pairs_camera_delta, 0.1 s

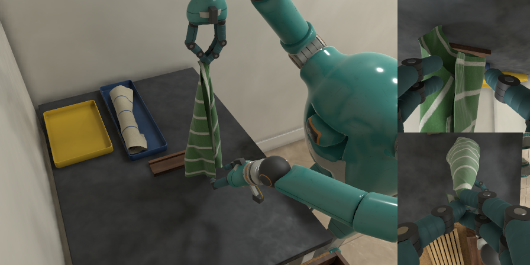R 18 -181 861, 0 73 68, 94 -22 24, 0, tips 0 -7 145, 12 4 147, -12 0 146. L 66 121 1022, -45 14 88, -78 42 -46, 41, tips 0 30 146, 12 -29 147, -12 -29 147. Base. Camera 932, 0 -74 -67

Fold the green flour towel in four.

R: position x=+0 y=+0 z=+0 thumb thumb_x=+0 thumb_y=+7 thumb_z=-3 index index_x=+0 index_y=-7 index_z=-3 middle middle_x=+0 middle_y=-4 middle_z=-2 | L: position x=+0 y=+0 z=+0 grip=+1 thumb thumb_x=+0 thumb_y=+0 thumb_z=+0 index index_x=+0 index_y=+0 index_z=+0 middle middle_x=+0 middle_y=+0 middle_z=+0 | base forward=+0 left=+0 turn_left=+0.0
